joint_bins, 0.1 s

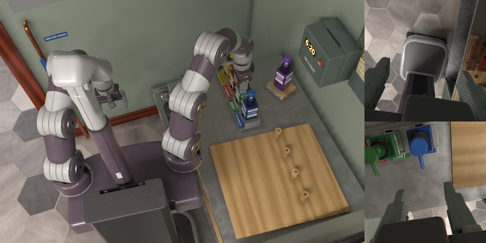R joints 44 20 25 93 -1 42 42, 348 -472 278, 0 -1 -100, -100 -6 0, 50. L joints -22 28 21 102 0 29 22, 411 47 217, 0 0 -100, 0 -100 0, 94. Torso joints 819. Base. Camera -564 -153 1511, 54 -4 -84, -19 -98 -8

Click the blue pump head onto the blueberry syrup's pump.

125 121 128 133 129 130 130 137 128 128 128 128 128 128 128 255 128 128 128 128
